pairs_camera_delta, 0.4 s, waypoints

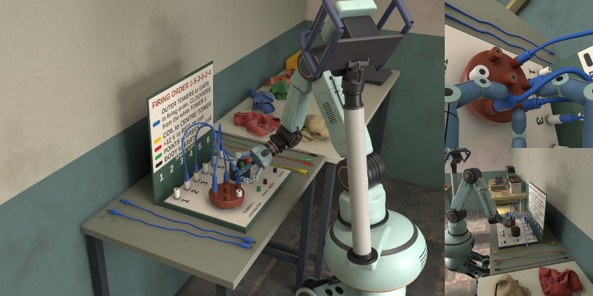R 51 100 1805, -79 59 -18, -58 -60 55, 34, tips 0 -23 133, 26 13 134, -20 12 133. Base. Camera 1048, 0 -89 -47

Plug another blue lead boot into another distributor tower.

position x=-1 y=-2 z=+0 rotation rx=-4.2 ry=-3.7 rz=+7.1 grip=-4 thumb thumb_x=+0 thumb_y=+0 thumb_z=+0 index index_x=-6 index_y=-1 index_z=-1 middle middle_x=+0 middle_y=+0 middle_z=+0 | base forward=+0 left=+0 turn_left=+0.0
